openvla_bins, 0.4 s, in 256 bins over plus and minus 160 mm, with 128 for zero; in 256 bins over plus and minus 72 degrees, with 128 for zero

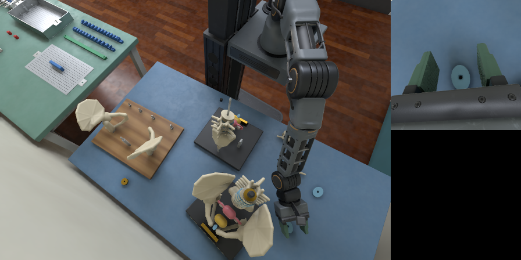R 348 352 695, 20 98 9, -98 20 -2, 57. Base. Camera 868, -7 -40 -91

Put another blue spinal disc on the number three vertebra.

128 127 132 128 127 125 135 128 128 128
